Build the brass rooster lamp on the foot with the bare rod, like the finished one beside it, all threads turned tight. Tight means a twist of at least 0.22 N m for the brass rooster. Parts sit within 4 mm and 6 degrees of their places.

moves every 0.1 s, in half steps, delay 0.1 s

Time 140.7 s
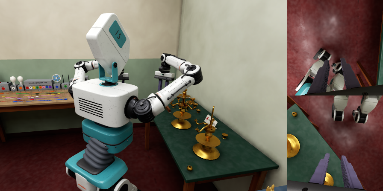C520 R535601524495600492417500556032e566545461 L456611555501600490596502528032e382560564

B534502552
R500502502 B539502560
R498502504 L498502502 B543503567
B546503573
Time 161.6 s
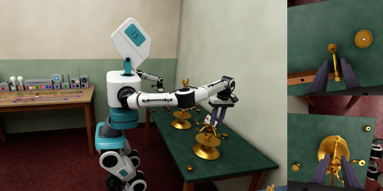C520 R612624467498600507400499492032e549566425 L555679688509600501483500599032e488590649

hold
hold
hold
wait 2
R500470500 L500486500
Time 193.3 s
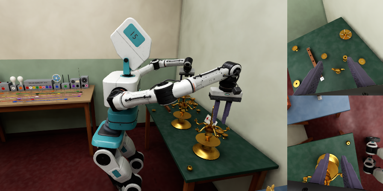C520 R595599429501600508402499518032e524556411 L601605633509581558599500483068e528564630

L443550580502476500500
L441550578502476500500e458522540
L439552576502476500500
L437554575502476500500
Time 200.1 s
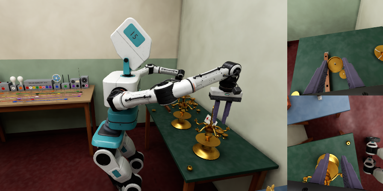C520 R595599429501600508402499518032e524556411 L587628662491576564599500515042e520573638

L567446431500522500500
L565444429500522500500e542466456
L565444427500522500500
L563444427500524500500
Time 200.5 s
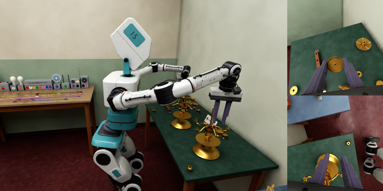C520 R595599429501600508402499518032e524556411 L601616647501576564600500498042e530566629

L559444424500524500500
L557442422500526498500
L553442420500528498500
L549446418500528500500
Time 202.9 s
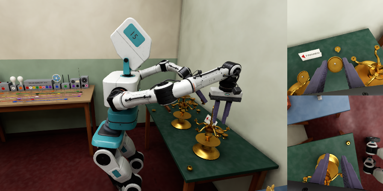C520 R595599429501600508402499518032e524556411 L611610517564577501500501400042e548559589

L469552410498530500500
L475546426500526500500
L480534446500520500500e506512476
L490518472
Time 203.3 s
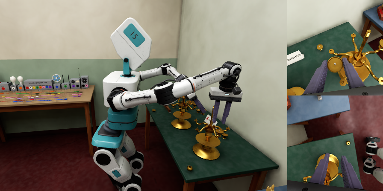C520 R595599429501600508402499518032e524556411 L606619501563576488481501402042e550563582

L496504492
hold
hold
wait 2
L484502504
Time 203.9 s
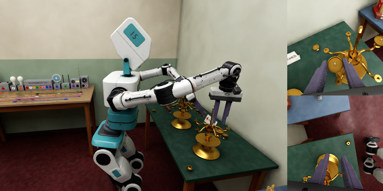C520 R595599429501600508402499518032e524556411 L605620499563577487480500402042e551564582

L466504508498500500500
L462506508498500498500
L466510508
L476516506
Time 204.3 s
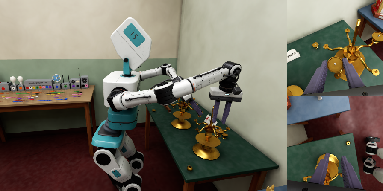C520 R595599429501600508402499518032e524556411 L599621501564576487480499402042e550563585

L486520504498500500500
L494520502
L498516500500500500500
L500514498
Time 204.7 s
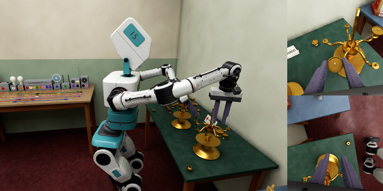C520 R595599429501600508402499518032e524556411 L596625502564575486480499402042e551565585

L500516500
L500516500
L500514500
L498508500
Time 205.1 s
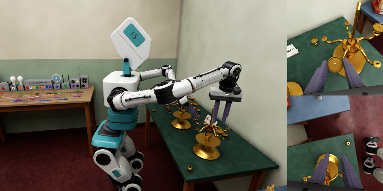C520 R595599429501600508402499518032e524556411 L596628501564575486480499402042e551567585

hold
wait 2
L500502500500500500526
hold
hold
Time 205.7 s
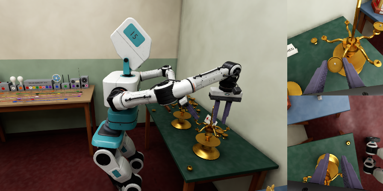C520 R595599429501600508402499518032e524556411 L596629501564575486480499402042e551567585

L502500500
hold
hold
L498490500
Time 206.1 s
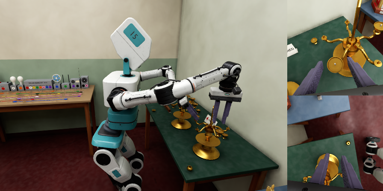C520 R595599429501600508402499518032e524556411 L596629501564575486480499402068e551567585

L496474502
L496452512500498500500
L500432526500494500500
L512422544500488502500e482454528
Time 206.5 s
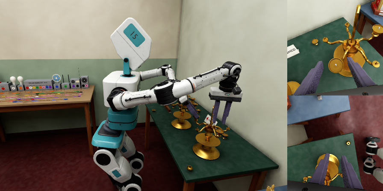C520 R595599429501600508402499518032e524556411 L595622503564575487481499402068e550563588

L526424560500484502500e480458534
L537430574502482500500
L543438580502480500500
L549444584500478500500
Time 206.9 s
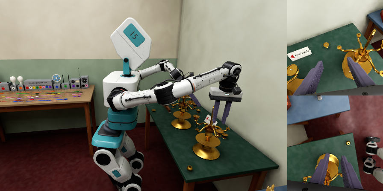C520 R595599429501600508402499518032e524556411 L601606517565576495493499400068e545555596

L549450586500478500500
L549456590500478500500
L549460592500478500500
L549466594500476500500
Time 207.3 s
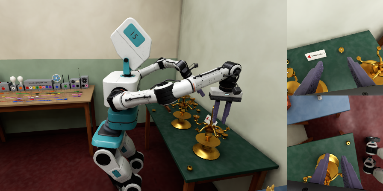C520 R595599429501600508402499518032e524556411 L612595536565576505510499400068e542554603

L547470596502476500500e486490522
L543474600502476500500
L537478604500476500500
L533486606500476500500
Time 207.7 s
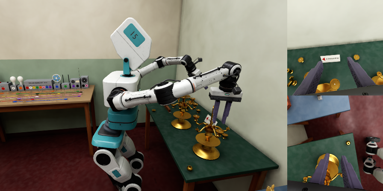C520 R595599429501600508402499518032e524556411 L622589558562577517527499404068e539553609

L527494608502476500500
L521502610502476500500e484504530
L513508610500476500500
L505514610500476500500
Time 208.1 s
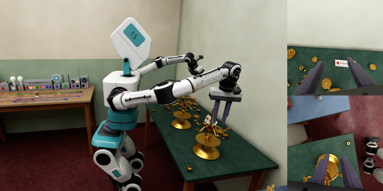C520 R595599429501600508402499518032e524556411 L627588582558577528544500410068e536555615

L499526608502476500500
L493534606502476500500
L485540602500476500500
L477548598500476500500e472520542
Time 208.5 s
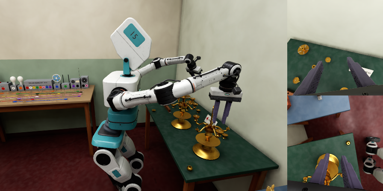C520 R595599429501600508402499518032e524556411 L626594605551577538559500420068e532560624

L471554594502476500500
L467560588500474500500
L463566582500474500500
L459570576500476500500
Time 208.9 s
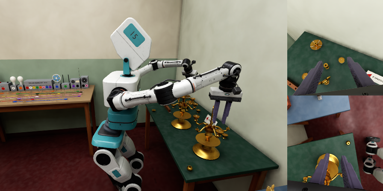C520 R595599429501600508402499518032e524556411 L620606625544577547574499432068e526566632

L455574572500476500500
L453576568502474500500
L453580564502474502500
L452580558500476502500e476520520
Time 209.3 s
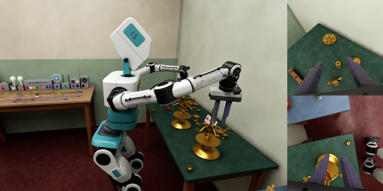C520 R595599429501600508402499518032e524556411 L610623641534577555585500447068e520573639

L450582556500476500500
L450582552500476500500
L450586550500476500500
L452586546500476500500
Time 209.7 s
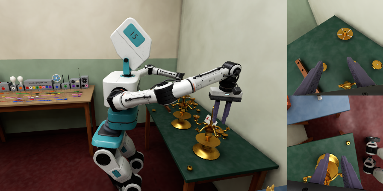C520 R595599429501600508402499518032e524556411 L599641653524577560593500463068e515578642

L452588544500478500500
L458580536500482502500
L470566524500488500500
L484544512500492500500
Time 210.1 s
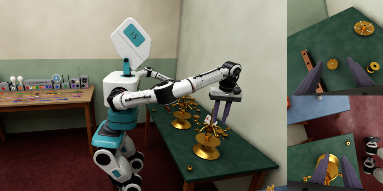C520 R595599429501600508402499518032e524556411 L590659661514577563598500478068e514583643

L492518504
hold
L500498500
hold
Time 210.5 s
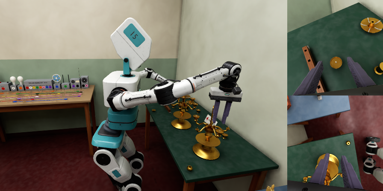C520 R595599429501600508402499518032e524556411 L588663662512577563598500480068e514584643

L502514506
L504538514
L506554522e512510492
L504560524e514510490
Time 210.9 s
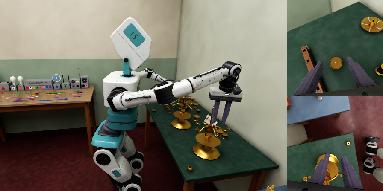C520 R595599429501600508402499518032e524556411 L589668664512577563598500480068e516586642

L504554520
L502542516
L504524508
L502508504
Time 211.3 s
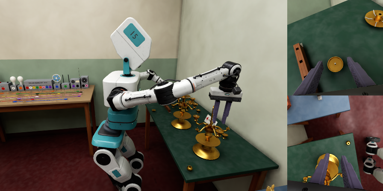C520 R595599429501600508402499518032e524556411 L590679669512577563598501480068e518589640

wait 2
L500500500500500500460
L500500500500500500460
L500500500500500500460
hold
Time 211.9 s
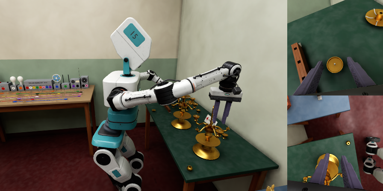C520 R595599429501600508402499518032e524556411 L590679669512577563598500480068e518589640

hold
L500500500500500500460
L500500500500500500490
L500500500500500500490
L500500500500500500490
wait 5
L500482500
